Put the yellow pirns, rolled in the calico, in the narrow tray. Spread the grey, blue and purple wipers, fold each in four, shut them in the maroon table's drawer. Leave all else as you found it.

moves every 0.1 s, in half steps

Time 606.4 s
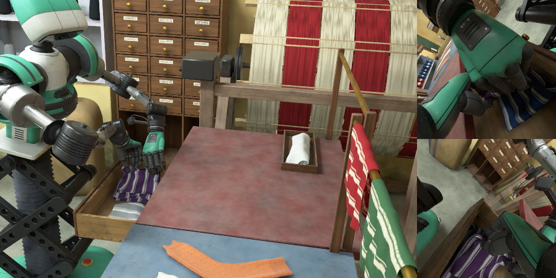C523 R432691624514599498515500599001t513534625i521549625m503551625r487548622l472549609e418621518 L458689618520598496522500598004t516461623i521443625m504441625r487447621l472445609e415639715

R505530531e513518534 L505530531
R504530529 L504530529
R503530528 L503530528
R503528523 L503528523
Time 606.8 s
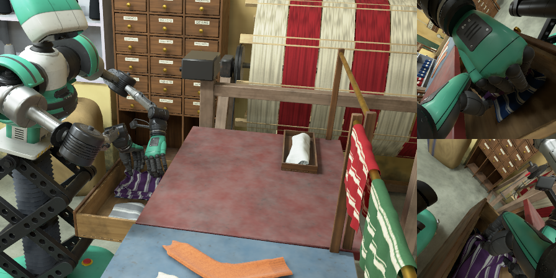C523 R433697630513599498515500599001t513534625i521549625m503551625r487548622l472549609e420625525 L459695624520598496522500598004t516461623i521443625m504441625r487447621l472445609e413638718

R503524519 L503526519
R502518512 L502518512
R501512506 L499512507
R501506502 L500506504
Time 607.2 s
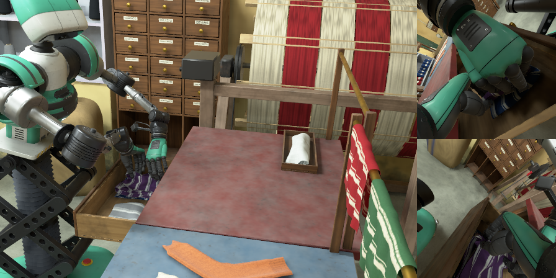C523 R434701632514599498515500599001t513534625i521549625m503551625r487548622l472549609e420628528 L460699626520598496522500598004t516461623i521443625m504441625r487447621l472445609e411637719

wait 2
L500498500
Rm501495498 Lt500497499
Rt503516495i500495498m501497498r500501500l500502501 Lt500498500i500502500r500499500l500499500
R499500503t502508498i500505501m501503500r500507500l500507501 Lt499502500i500499500m500499500r500495501l500495500
Rt502500499i500509500m500509499r500512500l500513501 Lt499506501i500496500m500498500r500492500l499492500
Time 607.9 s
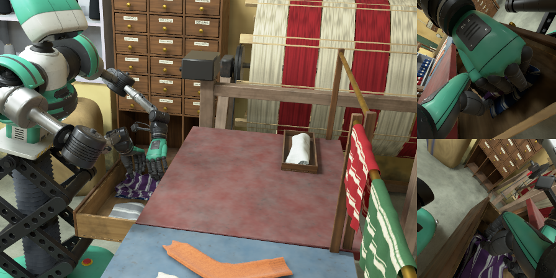C523 R434701632514599498515500599002t513534625i521550625m504552626r487549622l472551610e420628528 L460699626520598496522500598004t516461624i521443625m504441625r487445621l472444609e411637719

Rt502498500i500512501m500510500r500510500l500510500 Lt499507501m500497500r500493500l500494500
Rt502497500i500511500m500509500r501508500l500505499 Ll501495500
Ri500507499m500504500l501504499 Ll501498500
Rt500499500i500502499m500501500r500503500
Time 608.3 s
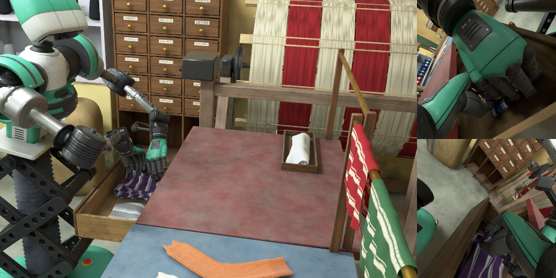C523 R434701632514599498515500599015t515532625i521563626m504562625r488561622l472561609e420628528 L460699626520598496522500598014t515468624i521439625m504438625r487439621l473436609e411637719

R500498500i500499499m500499500 Li500499500m500499500r500499500l500499500
Rt499497500i500502500m500502500r500504500l500504500 L501498502t500503500i500496500m500497500r500497500l500497500
R500496500t500499500i500501500m500501500r500501500l500502500 L501496502t500501500i500498500m500499500r500499500l500499500
R501494502t500495500i500505500m500505500r500505500l500506500 L501494502t500505500i500495500m500495500r500495500l500495500
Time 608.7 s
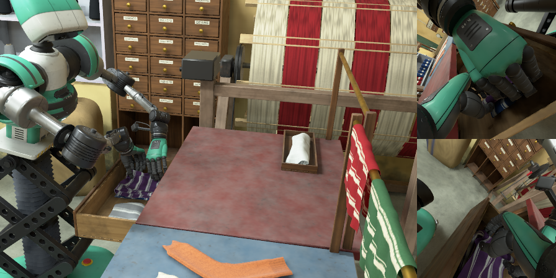C523 R434701632514599498515500599018t515530625i521564625m504563625r488564622l473566609e420628528 L460699626520598496522500598018t515470625i521437625m504436625r487437621l472434609e411637719

R501492502t500499500i500501500m500501500r500501500l500501500 L498492501t500501500i500499500m500499500r500498500l500499500
R501490502t500494500i500505500m500506500r500506500l500506500 L498490501t500506500i500494500m500494500r500493500l500493500
R498488501t500499500i500501500m500501500r500501500l500501500 L500488500t500501500i500499500m500499500r500499500l500499500
R500486500t500494500i500506500m500506500r500506500l500506500 L500486500t500506500i500494500m500494500r500494500l500494500
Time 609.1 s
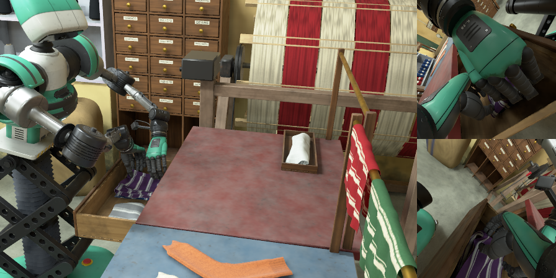C523 R434699633514599498515500599026t515526625i521567625m504568625r487568622l473570609e421627528 L460697627520598496522500598027t514474625i521432625m504432625r487431621l472429610e411636720

R500482500t500499500i500501500m500501500r500501500l500500501 L500484500t501501500i500499500m500499500r501500500l500500499
R500478500t500494500i500505500m500506500r500506500l500505500 L501480502t501506500i500494500m500494500r500494500l500494500
R500476500t500495500i500504500l500504500 L501476502t500505500l500495500
R500470500m500504500r500504500 L500470500i500496500
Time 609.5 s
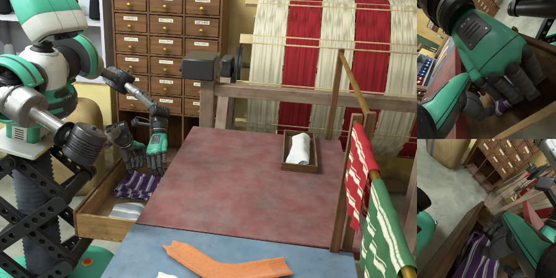C523 R434695633514599498515500599035t515522625i521572625m504573625r487573622l472574609e421625528 L460693627520598496522500598036t515478625i521428625m504427625r487427622l472425609e411635720

R500464500 L499464498r500498500
R500470500i500501500l500501500 L500470500t500501500
R498484501 L500484500
hold
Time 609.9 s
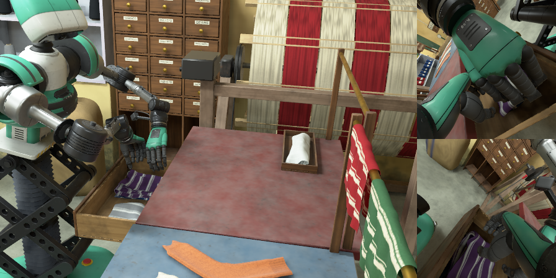C523 R434690633514599498515500599039t515520625i521574625m504574625r487574622l472577609e422623527 L460688627520598496522500598040t515481625i521426625m504426625r487425621l472423609e412633721

hold
hold
R501504497 L499502498
R500508496 L497506495
R501514488499500503500 L497514490499502503500
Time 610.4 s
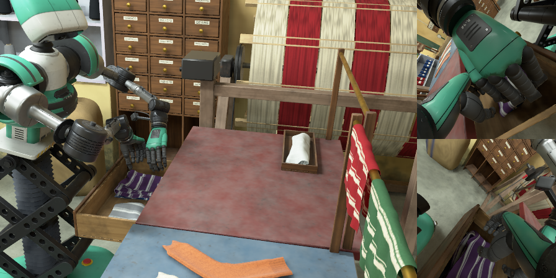C523 R434690632514599498515500599039t515520625i521574625m504574625r487574622l472577609e422623527 L460688626520598496522500598040t515481625i521426625m504426625r487425621l472423609e412634721

R501520486500500504500 L495520487500502504500
R503528480501502506500 L495528482501500506500
R501532477501500506500e491502487 L494534480503498505500
R500536475501500506500e492500486 L493536479501500506500
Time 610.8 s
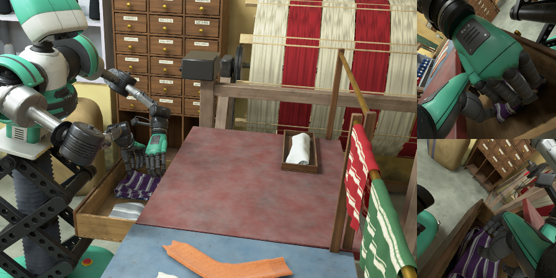C523 R434696629510600498515500599039t515520625i521574625m504574625r487574622l472577609e420624524 L459694623516599496522500598040t515481625i521426625m504426625r487425621l472423609e413638717

R501534477501500506500 L494534480500500504500
R500534482 L494532485500500504500
R501526488 L496524488501500502500
R501522493 L497520495
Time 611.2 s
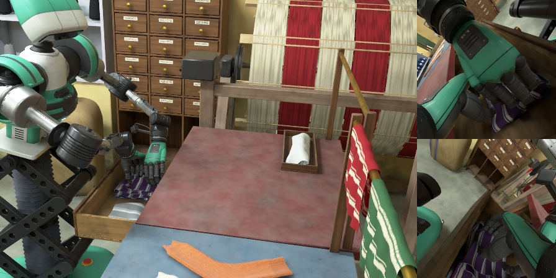C523 R434702625507600499515500599040t515520625i521574625m504574625r487574622l472577609e419625523 L458700620513599497522500598040t515481625i521426625m504426625r487425621l472423609e414642714

R500518496 L498518496
R499516498 L499514498
R499512498 L499512498
R499508498
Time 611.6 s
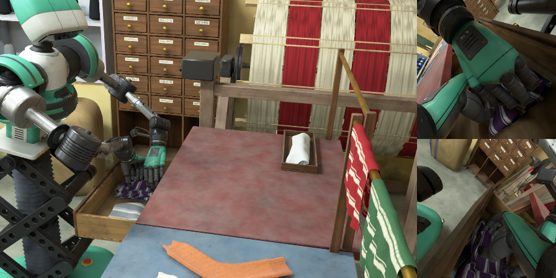C523 R434705624507600499515500599039t515520625i521574625m504574625r487574622l472577609e418626523 L457703619514599497522500598040t515481625i521426625m504426625r487425621l472423609e414643713

R499506498 L499504498
hold
hold
hold
R498504496 L501500497e504494500
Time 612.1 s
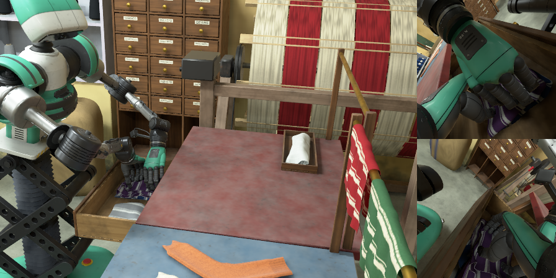C523 R434706624507600499515500599040t515520625i521575625m504574625r487574622l472577609e418627523 L457704619514599497522500598040t515481625i521426625m504426625r487425621l472423609e414643713

R499504494 L500500496
R498502492i501499501 L499498494
R499504489t501499500 L498500492
R498504488 L497500490
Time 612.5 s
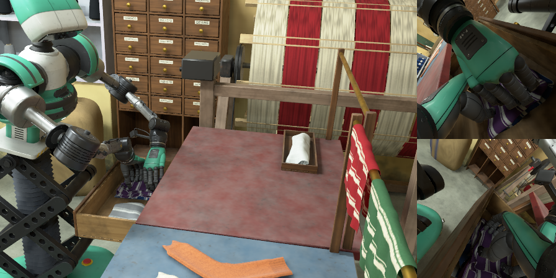C523 R434706623507600499515499599040t515520624i521576626m504574625r487574622l472577609e417626522 L457704618514599497522500598040t515481625i521426625m504426625r487425621l472423609e415643712

R498504488 L499500489
R499504489 L498500492
R499504489i500496499 L499498494
L500498496
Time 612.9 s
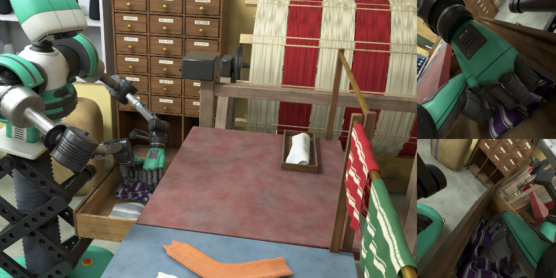C523 R434706622507600500515499599040t515520624i522576626m504574625r487574622l472577609e416626520 L457704616514599497522500598040t515481625i521426625m504426625r487425621l472423609e415644711

Rt500498500
hold
L500500500
Ri499498500
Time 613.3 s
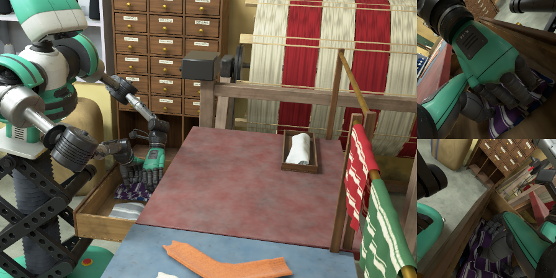C523 R433706621507600500515499599041t515518624i521574625m504574625r487574622l472577609e416626520 L457704616514599497522500598040t515481625i521426625m504426625r487425621l472423609e415644711

hold
Rt499500500
R501500497 L500498500
R501496497 L500494500
R501492497 L499492498
R500492496 L500494496
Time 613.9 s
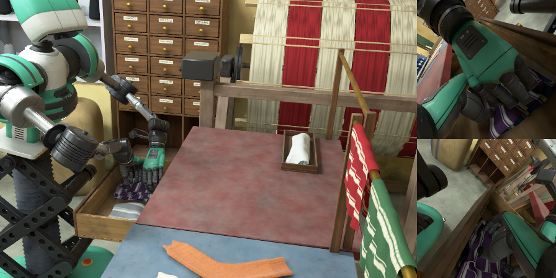C523 R434705621507600499515500599040t514519624i521573625m504574625r487574622l472577609e416625520 L457703616514599497522500598040t515481625i521426625m504426625r487425621l472423609e415643711

R499494494t500501500 L499496494
R498496492 L498498492
R498498492i501501500 L497500490
R498500492 L497500490
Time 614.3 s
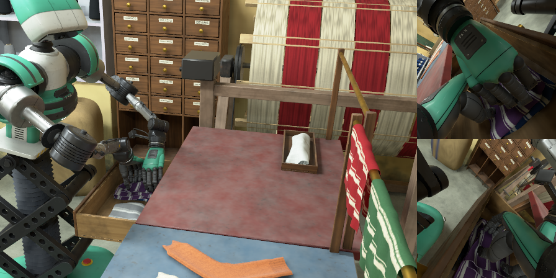C523 R433704619507600499515500599039t515519624i521573625m504574625r487574622l472577609e416625518 L456703614514599497522500598040t515481625i521426625m504426625r487425621l472423609e416644710

R498500492i500502500 L498500492
R498500492 L499500494
hold
hold
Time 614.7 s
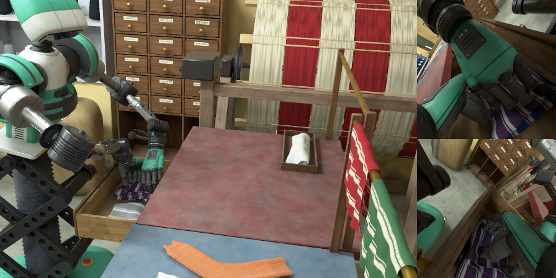C523 R433704618507600499515500599040t515519624i521575625m504574625r487574622l472577609e415624517 L456703613514599497522500598040t515481625i521426625m504426625r487425621l472423609e416645709

hold
R501500497503500501500r500497500l500497500 L500500500496500500500t500498500i500502500m500502500r500502500l500503500
R501500493506500499500t501506499i500497499m500498499r500494500l500494500 L500502500492500502500t500495499i500501500m500501500r500504500l500504500
R500502491t501511498i500494499m500497499 L500502500t500497500m500502500r500502500l500501500
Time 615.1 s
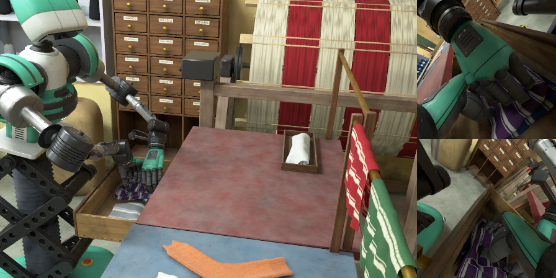C523 R433704617507600502515497599036t515522624i521573625m504573625r487571622l472573609e414624516 L456703613513599494522503597036t515478624i521427625m504427625r487428621l472426609e415645710

Rt501515497i500492499m500496499 L499502498t500497499m500501500r500505500l500504500
R499504498m500496500r500498500l500498500 L499504498t501493499i500503500m500502500l500504500
R500504500t501508499i500495500m500496500r500498500l500497500 Lt500497500i500504500m500504500
R499502503i500496500m500496500r500497500l500496500 L501502502
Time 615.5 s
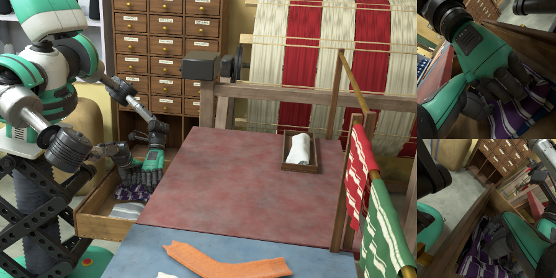C523 R433705617508600502515497599016t516536622i521566624m504568624r487567622l472569609e414625515 L456704613513599493522504597028t515473624i521430625m504430625r487432621l472430609e415645709

R500500504t500504499i500496499m500496499r500496500l500496500 L500500504498500501500i500501500m500501500r500502500l500502500
R501500506503500501500t500504499i500496499m500496500r500496500l500496500 L501500506t500493499i500503500m500501500r500503500l500503500
R501500506t500504499i500496499m500497500r500496500l500497500 L501500506497500499500t501487497i500506499m500503499r500503500
R501500506m500498500 L501500506t501487497i500507499r500503500l500503500
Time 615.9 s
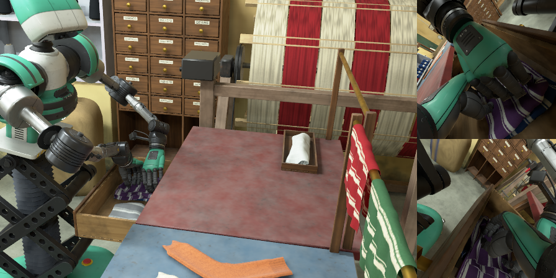C523 R433705618507600503515496599007t516540621i521561623m504564624r487563622l472565609e414625516 L456704614513599492522505597017t516466622i521435625m504433625r487435621l472433609e415645710

R501498506502500499500t500503500i500498500m500498500r500498500l500498500 L501500506498500501500t501490497i500506498m500504499r500503500l500503500
R501498506i500498500m500498500r500498500l500498500 L501498506498500501500m500503500r500503500
R500498504502500499500t500502500m500498500 L501500506498500501500i500503500m500503500l500503500
R500500504502500499500t500502500i500498500m500497500r500497500l500497500 L501500506496500500500r500502500
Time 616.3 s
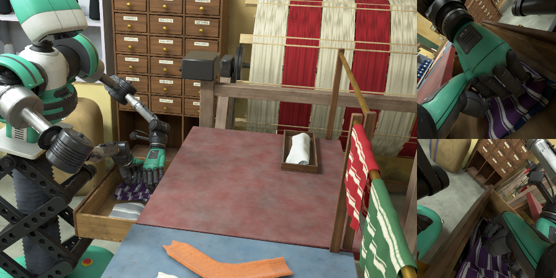C523 R433705619508600504515495599003t516542621i521558623m504562624r487560622l472562609e414626517 L457704615512599491522506597006t516459620i521440624m504437624r487438621l472436609e414644711

R501500506504500500500t500502500i500498500 L502500508496500500500t499507504i500498502m500502501r500504500l500505500
R501500506504500500500t500502500i500498500m500498500r500498500 L502498508494500501500i500500501m500503501r500505500l500506500
R500500504504500500500t500503500i500497500m500498500r500498500l501498500 L501498506494500501500t499505503i500501501m500503501r500505500l501506500
R500500504504500498500m500498500r500498500l501498500 L500500504494500501500t499499501i500503500m500504500r500505500l501506500
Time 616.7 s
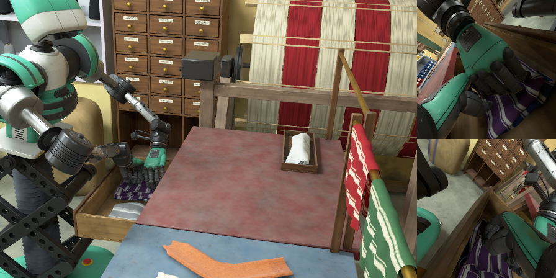C523 R434705621508599507515492599000t516544621i521556624m504559624r487558622l472560609e414626517 L457704616512598487522511597010t515465624i521440625m504440625r487443622l472442610e413643713

R501500502504500498500t499492503i500503502m500500501r500497500l500498500 L499500503t500496500i500504500m500505500r500505500l500506500
Rt499495503i500500501m500497501r500494500l500495500 L499500503498500501500i500504500m500505500r500505500l500506500
Rt499497503i500499501m500497501r500494500l500495500 Lt500496500i500504500m500505500r500505500l500506500
Ri500496500m500496500r500494500l500495500 L500500500t500496500i500504500m500505500r500505500
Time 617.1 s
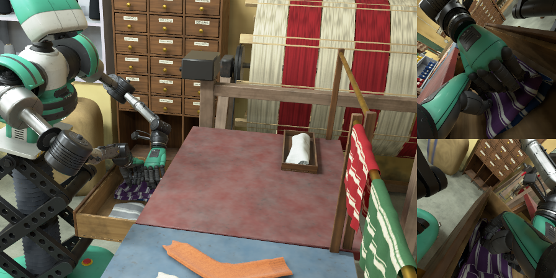C523 R434705621508599508515491598002t515539624i521556625m504556625r487552622l472555609e413627516 L457704617511598485522512597001t515461624i521444625m504446625r487449622l472450610e412643713

R500498500t500504500i500496500m500495500r500494499l500495500 Lt500496500i500504500m500505500r500505500
R500496500t500506500i500495500m500495500l500495500 L500496500t500496500i500504500m500505500
R500494500i500496500m500495500 L500494500t500496500i500505500m500505500
R500490500t500505500i500495500m500495500 L500490500t500495500i500505499m500504500
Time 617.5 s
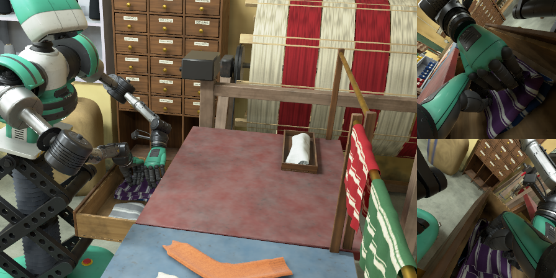C523 R434704621508599508515491598000t515542625i521553626m504551626r487547621l472549609e413627516 L457703616511598485522512597000t515459625i522448626m504451626r487453622l472451610e412643713

R500488500t500505499i500494499m500495500 L500488500t500494499i500506498
R500486500i500495499m500497500 L500486500t500493497i499505498m500503498
R498486501t501512496i500492497m500496498 L500486500t501488495i499507497m500504497
R498486501t501518494i499490496m501495497 L500486500t502483493i498509496m500505497
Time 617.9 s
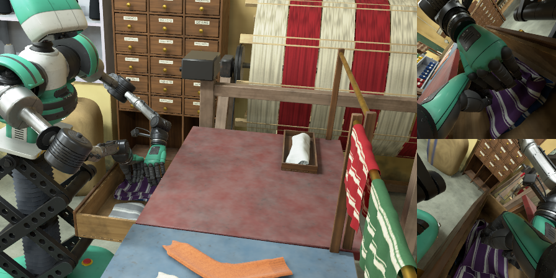C523 R434702621508599508515491598000t515543625i522551626m504548626r487547621l472549609e413626516 L457701617511598485522512597000t515457625i522449625m504452625r487453622l472451610e413642714

Rt500502499i500499499m500502499r500504500l500503500 Lt501493498i499504499m500499499r500496500l500496500
Rt500500499l500504500 Lt501493498
Lt501498499i500503499m501498499
Rt501507497i499494498m500499499 Lt501499499i500502499m501500500
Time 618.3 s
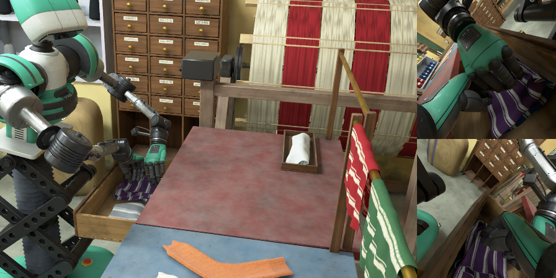C523 R434701621508599508515491598000t515542625i522552626m504550625r487550621l472553609e413625515 L457700617511598485522512597000t514458625i521448626m504450625r487450622l472447610e413642714

Rt501505499i499496499 Lt501498499i500502499
Rt501505499i499496499 Lt501495498i500503499m500501500
Rt501504499
Rt501503499i500497499
hold
Lt500496499
Ri499497499
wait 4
Ri500497499
Rt500503498
hold
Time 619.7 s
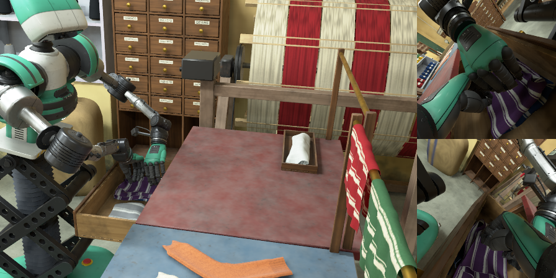C523 R434701621508599508515491598000t515542625i521552626m504550625r487551621l472553609e413625515 L457700616511598485522512597000t514458624i522448626m504450625r487449622l472447610e413642714

hold
Rt501505499i500497499
Rt501505499
hold
hold
Rt500504499
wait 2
Li500502499
Rt501503498
hold
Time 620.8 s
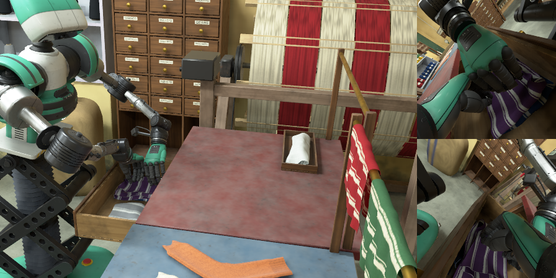C523 R434701621508599508515491598000t514543625i522552626m504550625r487551621l472553609e413625515 L457700616511598485522512597000t515457624i522448626m504450625r487449622l472447610e413642714

Li499503499
Rt500505499
hold
hold
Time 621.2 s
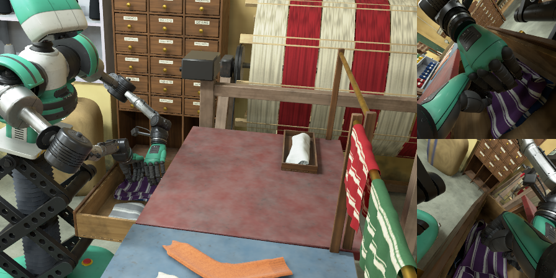C523 R434701621508599508515491598000t514543624i522552626m504550625r487551621l472553609e413625515 L457700616511598485522512597000t514457624i521448626m504450625r487449622l472447610e413642714

Li500503499
Rt501504499
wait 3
Rt500503498
hold
hold
Rt501505499
hold
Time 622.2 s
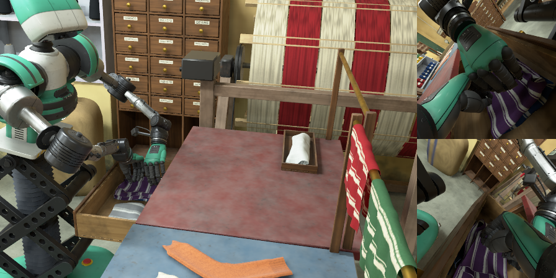C523 R434701621508599508515491598000t514542624i522552626m504550625r487551621l472553609e413625515 L457700616511598485522512597000t514457624i522448626m504450625r487449622l472447610e413642714

hold
hold
Rt500504499
hold
hold
Rt501503498
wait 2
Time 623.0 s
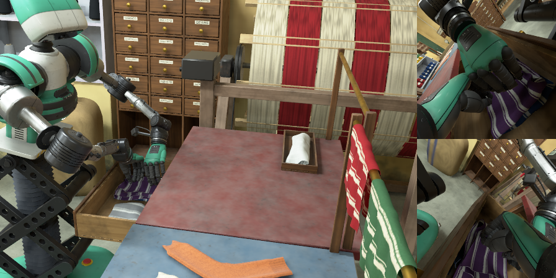C523 R434701621508599508515491598000t515542624i522552626m504550625r487551621l472553609e413625515 L457700616511598485522512597000t514457624i522448626m504450625r487449622l472447610e413642714

Rt500504499
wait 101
Li499504499
hold
hold
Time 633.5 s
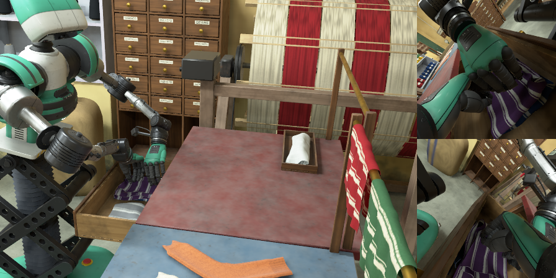C523 R434701621508599508515491598000t514542624i522552626m504550625r487551621l472553609e413625515 L457700616511598485522512597000t514458624i522448626m504450625r487449622l472447610e413642714

Li500503499
hold
Lt501497499
hold
hold
Lt500496499
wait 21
Lt500497499
hold
hold
hold
hold
hold
hold
R498496496 L501496502
R498490492 L500490504
R496482484502502499500 L500482509
R493476479504502500500 L502476512
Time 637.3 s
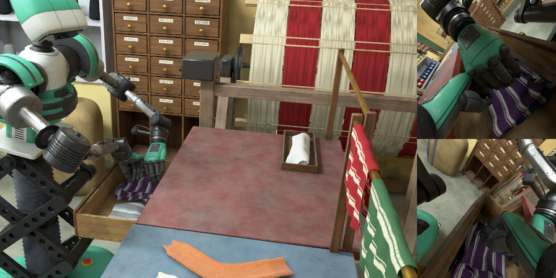C523 R433699619509599508515490598000t514542624i522552626m504550625r487551621l472553609e413624514 L457698617511598485522512597000t514458624i522448626m504450625r487449622l472447610e412641715

R490468469504504500500 L502470517498500501500
R489460463504506500500 L504464520
R494456458508512498500 L503460523
R499458455512520498500 L503458523
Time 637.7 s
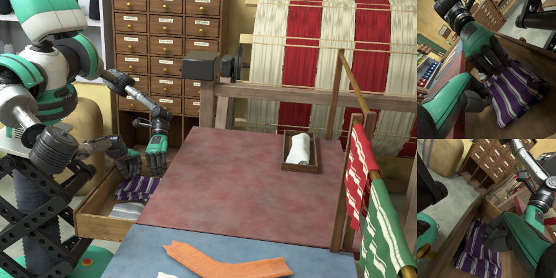C523 R432692612510599512520486597000t514542624i522552626m504550625r487551621l472553609e406621505 L458691621511598484522513597000t514458624i522448626m504450625r487449622l472447610e412637719

R503466460516526496500 L503458523498498501500
R506474465518530495500 L503460523497496504500i499502499m500500499r500499500l500499500
R509480470518530495500 L502464526497494504500t500511502i501489502m499487503r499488503l498489502
R511484474516532496500 L501468527497492504500t500536503i503464503m499466505r498464504l496469501
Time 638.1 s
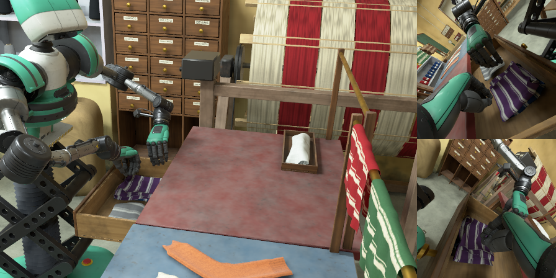C523 R433686605516596521538474589000t514542624i522552626m504550625r487551621l472553609e391623496 L458683626510598483519514597000t514459625i521447626m504448625r487447622l472445610e410632723

R511486478516532496500 L501470527497490504500t501550500i501452500m500448501r500451501l498455494
R511488478516532496500 L501472527498490505500t501544496i498462497l501463492
R512488480515532494500 L499474528498488505500i497477495m501477496r502480497
R513492482514534492500 L500476530498486505500m500491497r501490497l503493496
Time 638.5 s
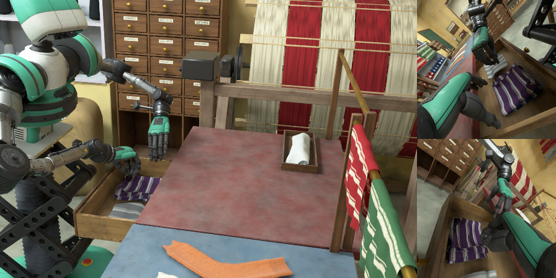C523 R436683601524593527556464575000t514542624i522552626m504550625r487551621l472553609e379629493 L458678632509598482512517598095t515509624i521401626m504397627r487399624l470399604e407625728

R513494486511534492500 L500478530496484505500l502496498
R511494487510534490500 L499480528496482505500m500498499l501497498
R513496491510534488500 L496484527497480506500l500499500
R511498492510534488500e467540520 L496486527497478506500l500499500
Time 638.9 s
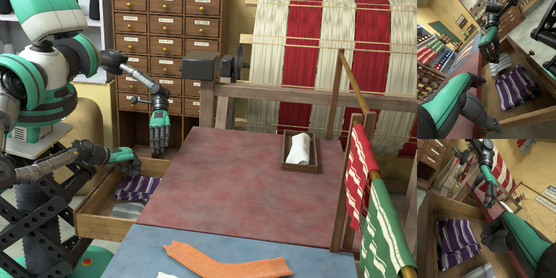C523 R439681598536589527569455556000t514542624i522552626m504550625r487551621l472553609e369637495 L458674637507598481499519598096t515512623i521394624m504394625r487394622l472396602e403616732

R513500495508534489500 L498488526496478505500
R513500495508534489500 L497492524496478505500
R516500496505534488500 L498494522496478505500
R514502497505532488500 L497496520496480505500
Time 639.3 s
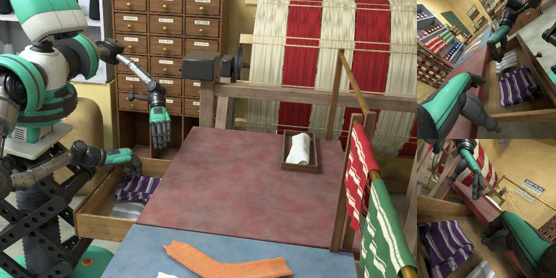C523 R442681597548585522577447536000t514542624i522552626m504550625r487551621l472553609e364645500 L457672642507597479483522596096t515512623i521394624m504394625r487394622l472397603e399605736

R512500498504528491500 L498498517495482503500
R508502498503524494500 L499498514496486502500
R506500499502516495500 L498500510499490503500
R504500500502510495500 L498500505499494503500
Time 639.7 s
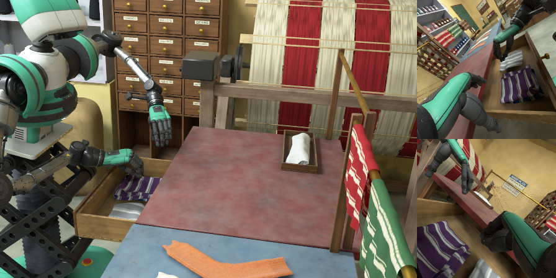C523 R445681596556582515579442522000t514542624i522552626m504550625r487551621l472553609e361652506 L457671645507597477472524593096t515512623i521394624m504394625r487394622l472397603e397598736

R503500501501504497500
R500500500
L500498500
hold
hold
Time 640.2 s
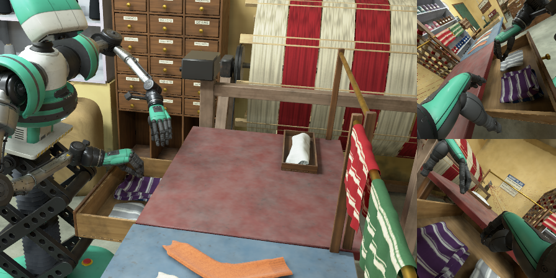C523 R445681596557581515578441520000t514542624i522552626m504550625r487551621l472553609e361653507 L457671645507597477471524593096t515512623i521394624m504394625r487394622l472397603e397598736

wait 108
B498500500
B490500500
B477500500
B463500500
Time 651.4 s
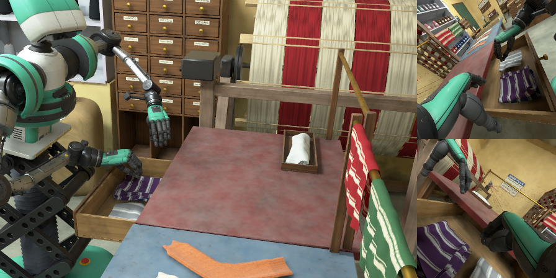C523 R442682597556581515579442520000t514542624i522552626m504550625r487551621l472553609e357653507 L454672646506597477471524593096t515512623i521394624m504394625r487394622l472397603e393598737

B451500501
B442500501
B436500501
B435501500
